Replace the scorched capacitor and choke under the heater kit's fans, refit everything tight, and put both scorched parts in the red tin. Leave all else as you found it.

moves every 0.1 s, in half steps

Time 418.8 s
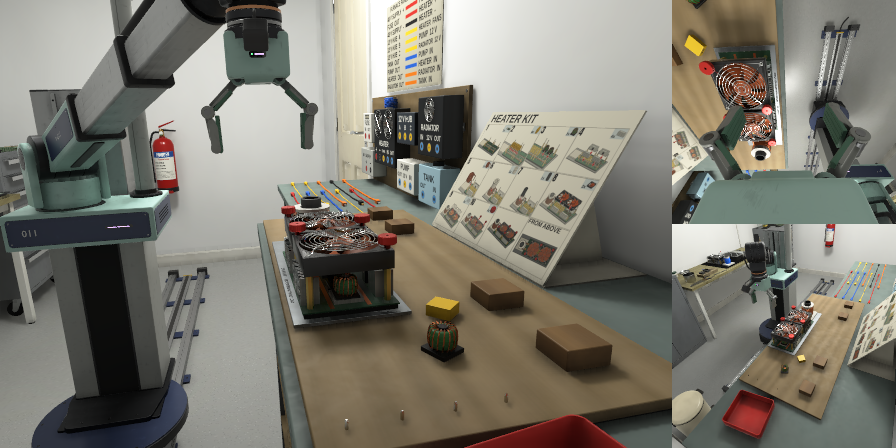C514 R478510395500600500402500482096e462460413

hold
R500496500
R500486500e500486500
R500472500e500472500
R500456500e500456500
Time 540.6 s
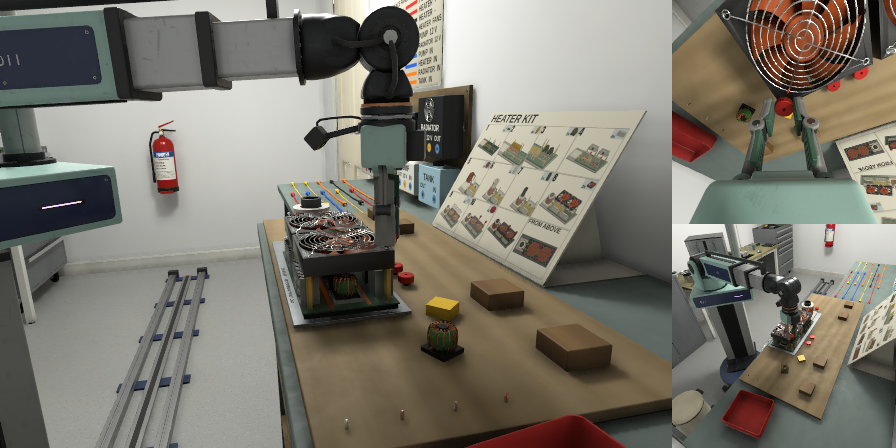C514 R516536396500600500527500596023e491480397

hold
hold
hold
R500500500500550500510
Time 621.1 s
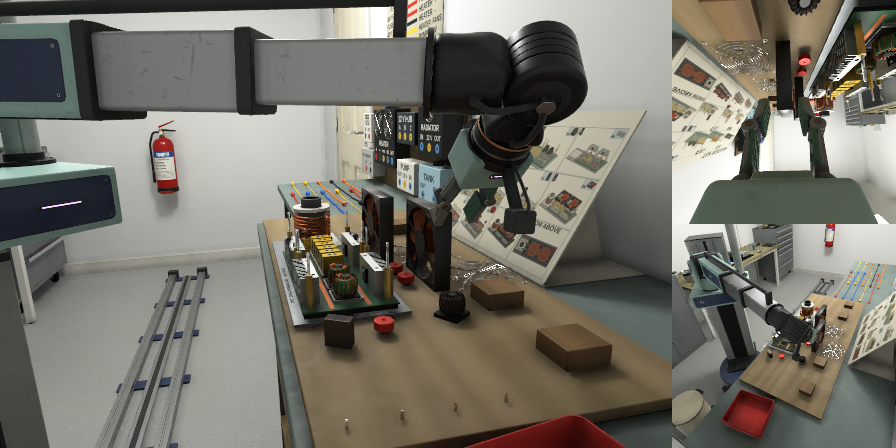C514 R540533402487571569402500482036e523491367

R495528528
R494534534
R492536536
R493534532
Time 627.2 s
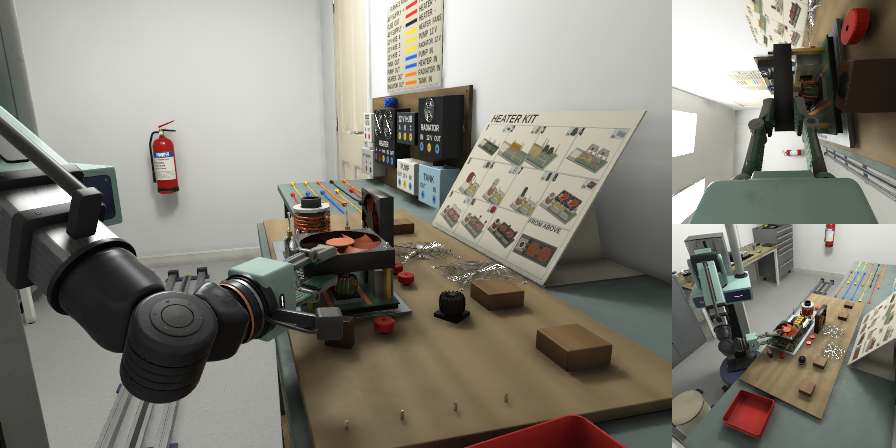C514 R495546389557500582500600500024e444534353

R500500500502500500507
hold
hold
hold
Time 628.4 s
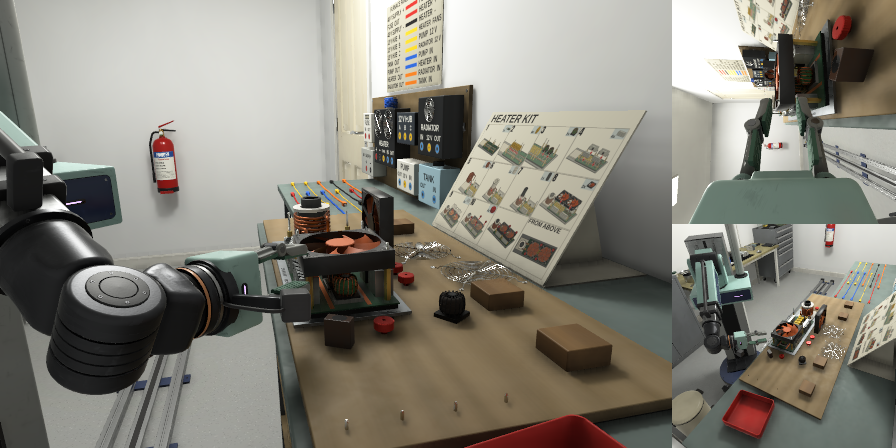C514 R487543379553512584503599484031e438525345

R490432534419450484503
R500424556415442482500
R509420570415436480500
R514416587415432478500
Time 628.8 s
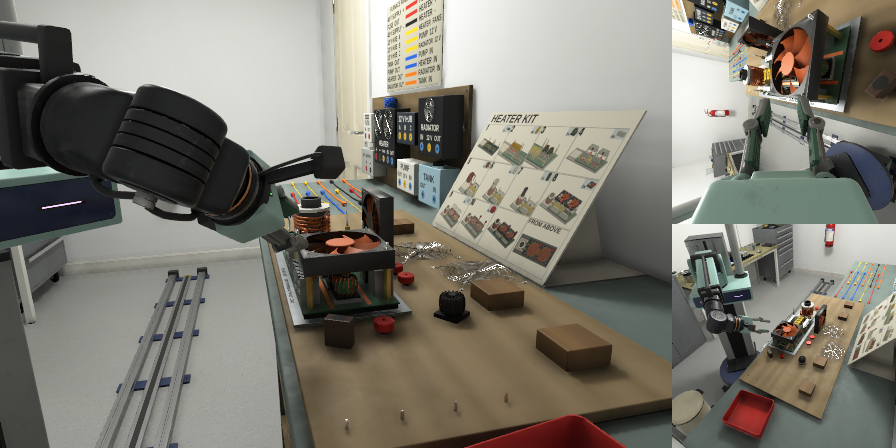C514 R486531386530547583523581445034e447500352

R522414601415428476500
R523414613419428474500
R527416621423428475500
R528422627431430477503
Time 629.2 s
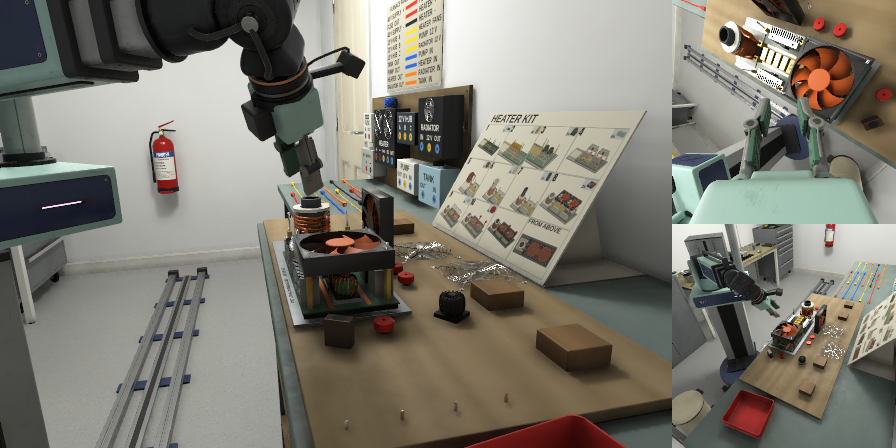C514 R490516406508582557561541433034e460475375

R530428631435434479500
R532438638439436481500
R532448642443440483500
R532464646445442488500
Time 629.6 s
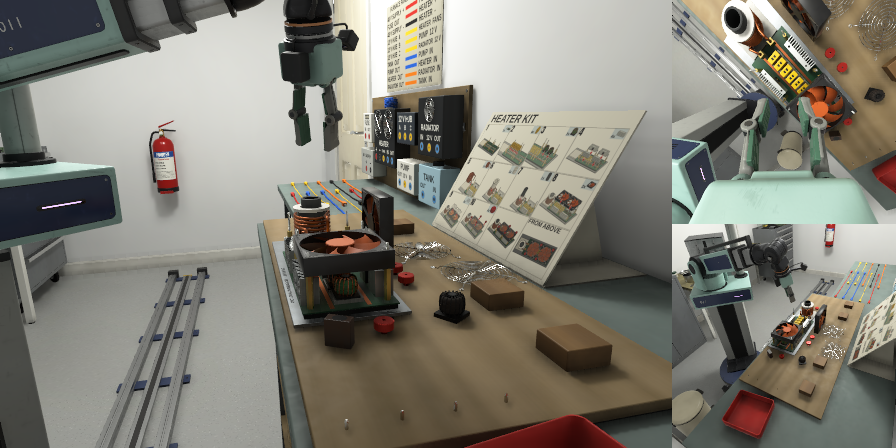C514 R494507425502595531583515447037e468459406

R533480648444444490500
R535502648442444493500
R538522646440446497500
R540546638436450501500
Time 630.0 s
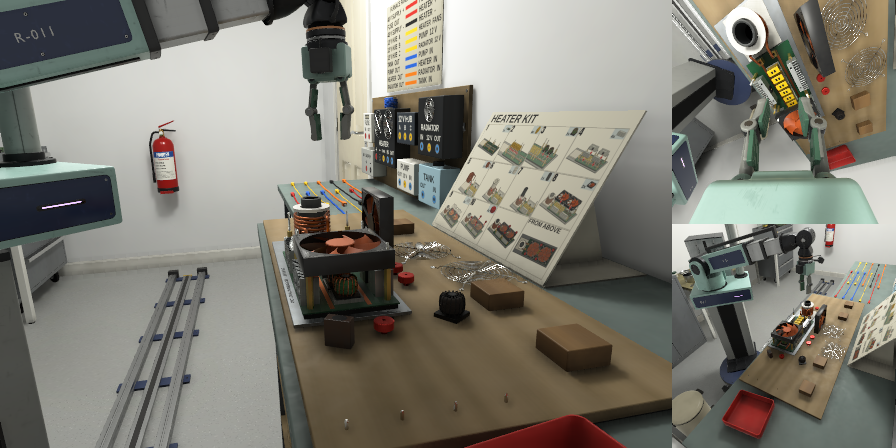C514 R499506448502600499596498474037e476455440

R544562630432454503500
R547580618428456505500
R551588610424460505500
R550590596428464503500
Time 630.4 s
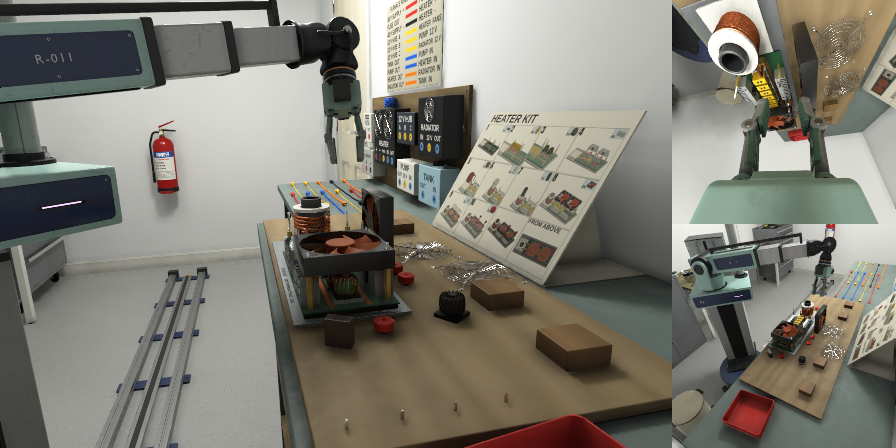C514 R508520470505590457600495503037e483468476

R546584582434470501500
R539570562448476502500
R530554545460482500500
R521534529474490501500
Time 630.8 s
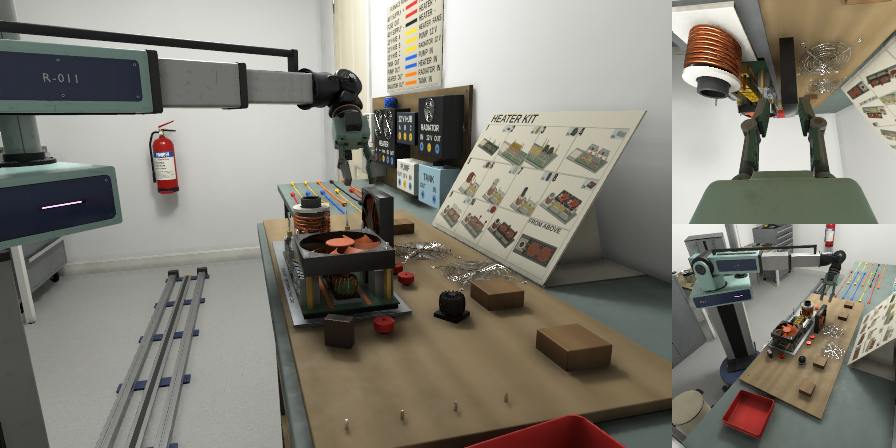C514 R513530480511575435599499516037e487486501

R511518517486494499500
hold
hold
hold
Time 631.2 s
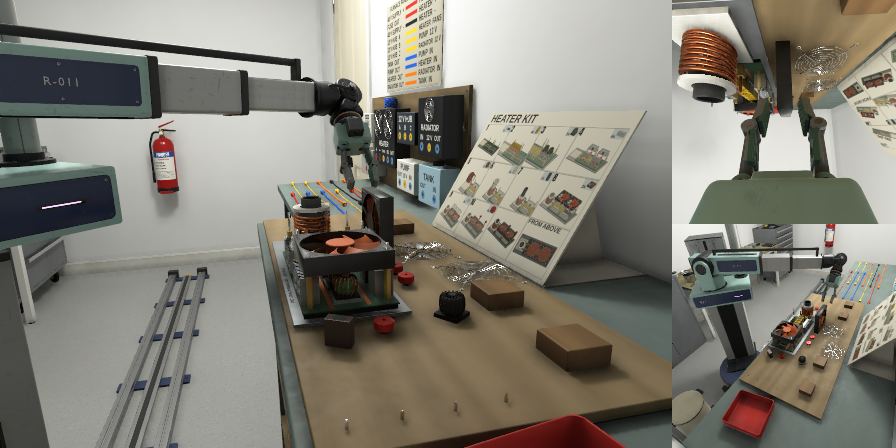C514 R515532482513571431598500519037e488491505

R502508492
R503518482
R505528472
R506534466
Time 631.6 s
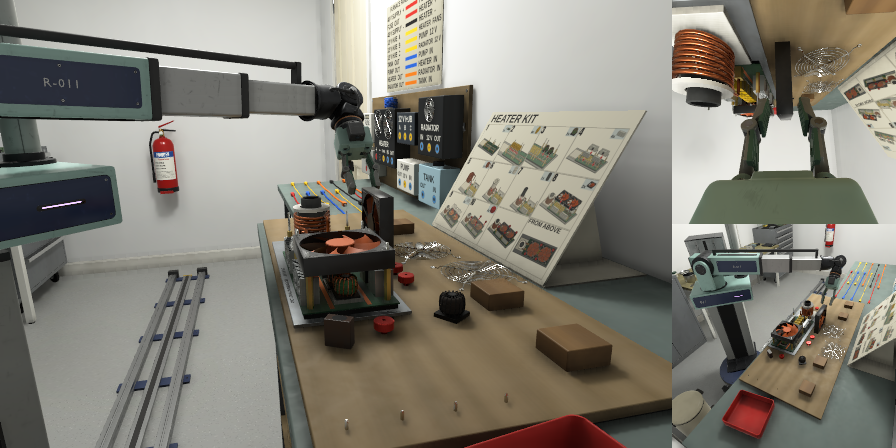C514 R515535479513571431598499519037e488492503

R506536464
R506534466
R505524476
R503514486
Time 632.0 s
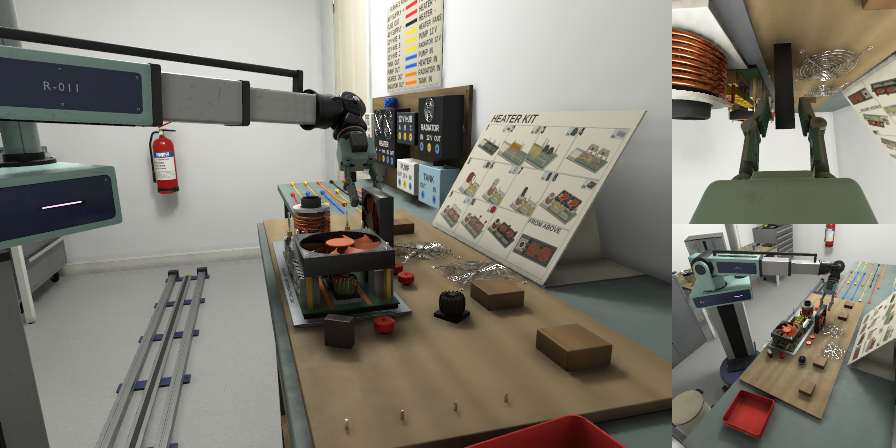C514 R516540474513571431598500518037e489497498

hold
hold
hold
R500500500500500500475
hold
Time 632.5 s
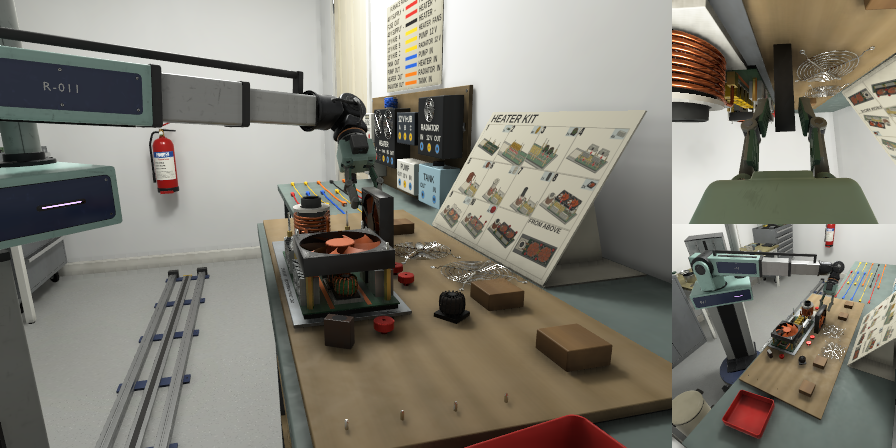C514 R516540474513571431598499519037e489498497

hold
hold
hold
hold
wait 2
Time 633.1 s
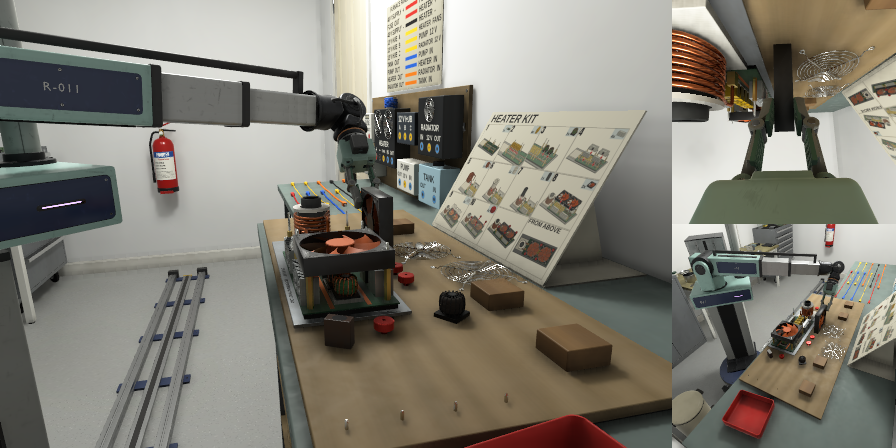C514 R516540474513571431598500519024e489498497

R500488500
R500472500498502496500
R494448496499506478500
R484428491498512454500
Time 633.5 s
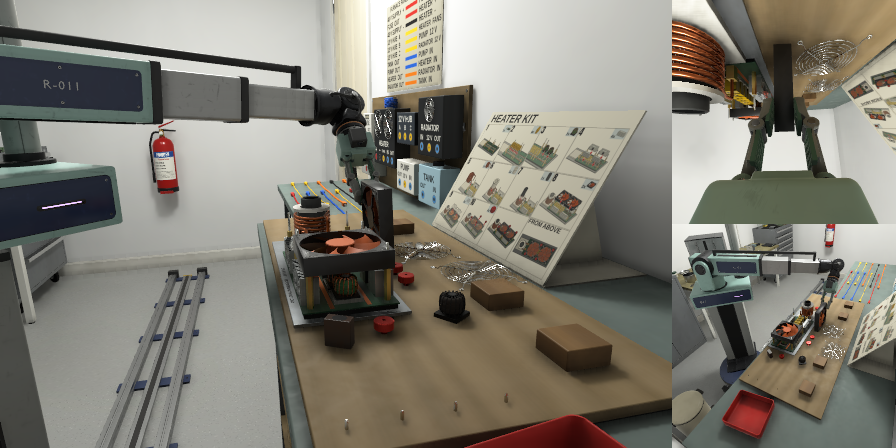C514 R516537473515571431598497518024e488495497

R461414478497518424500
R437408465498520400500
R410418454501518382500
R390434445506512374500
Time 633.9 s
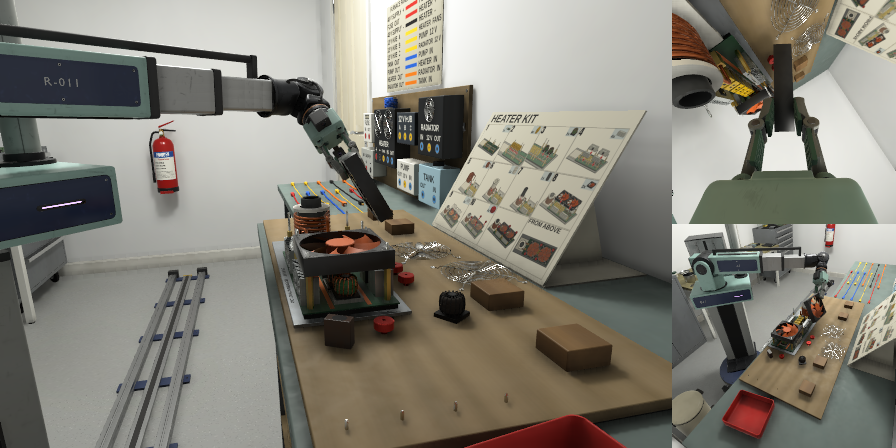C514 R506522468543554428582443507024e467490493

R387464441512504372500
R393492437516494375500
R409522440517484387500
R426544445516476403500
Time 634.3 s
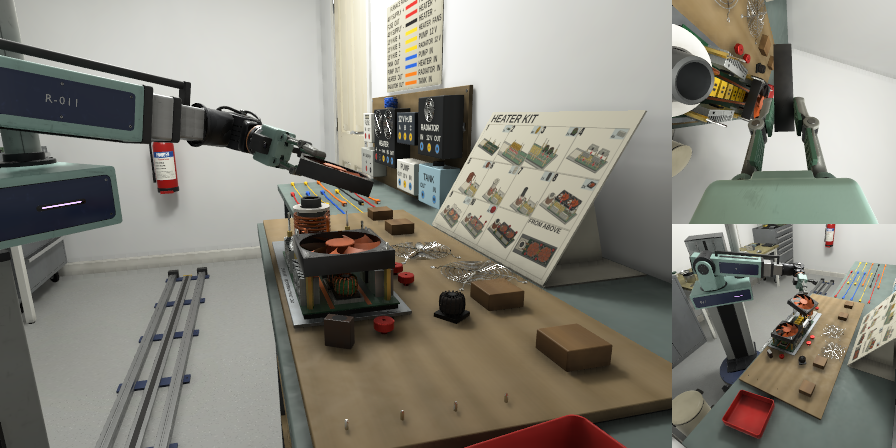C514 R489521458571520433528404502024e435503480

R448560456513474427500
R463570466508478450500
R479568479503484472500
R489558487
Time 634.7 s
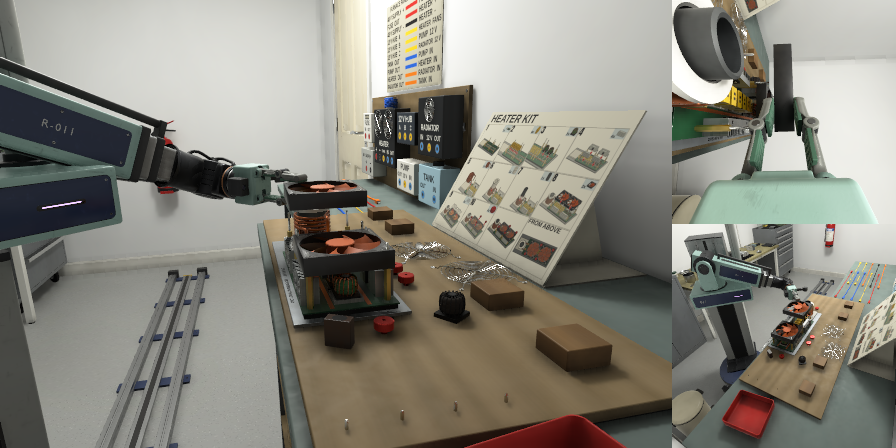C514 R483532452582501443501400500024e422520468

R496540496
hold
R500510500
hold
